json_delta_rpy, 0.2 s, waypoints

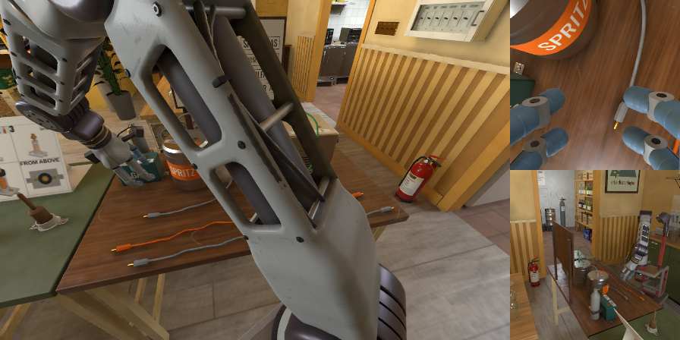R 862 160 185, 20 -33 -92, -98 2 -22, 46, tips 18 -31 147, 18 31 146, -18 31 147, -18 -31 147. Base. Head -35 38. Camera 299 141 548, 65 -45 -62, -57 -82 0

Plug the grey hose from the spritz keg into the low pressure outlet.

{"arm": {"position": {"x": -9.7, "y": 1.0, "z": -51.8}, "rotation": {"roll": 13.2, "pitch": 5.2, "yaw": -11.0}, "index": {"index_x": 0.0, "index_y": -0.3, "index_z": 0.1}, "middle": {"middle_x": 0.0, "middle_y": 0.7, "middle_z": -0.1}, "ring": {"ring_x": 0.0, "ring_y": 0.3, "ring_z": -0.1}}}
